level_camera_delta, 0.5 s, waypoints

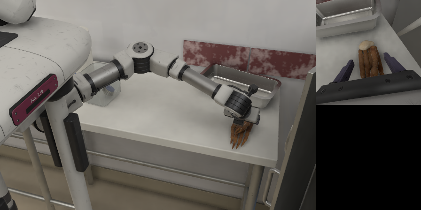R 302 749 967, 31 72 62, 89 1 -45, 86. Camera 788, -1 58 82, 100 2 0

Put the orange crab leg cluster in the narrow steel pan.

R503519507500500500500
